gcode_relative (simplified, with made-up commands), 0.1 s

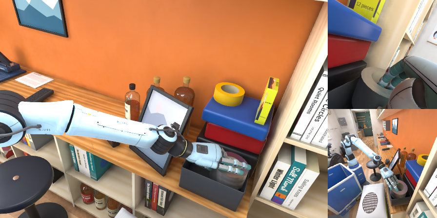R 193 -921 140, 2 -47 -89, -44 -80 41, 26, tips 13 36 149, 29 80 149, 5 80 149, -21 172 116, -45 147 101. Camera -276 -507 784, 77 -30 -57, -32 -94 7

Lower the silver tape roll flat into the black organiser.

G91 G1 X-0.1 Y0.6 Z-14.5 A0.0 B0.0 C0.0 S10.9
